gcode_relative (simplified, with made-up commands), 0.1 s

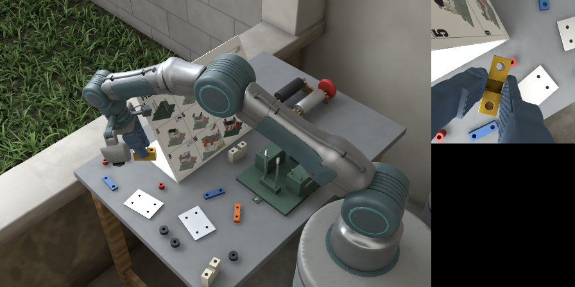R 638 238 140, -18 -23 -96, -77 64 -1, 19. Base. Camera -291 669 1189, 56 -42 -72, -62 -78 -3

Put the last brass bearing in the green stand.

G91 G1 X-22.7 Y-12.1 Z12.8 A0.0 B0.2 C-2.6 S0.0
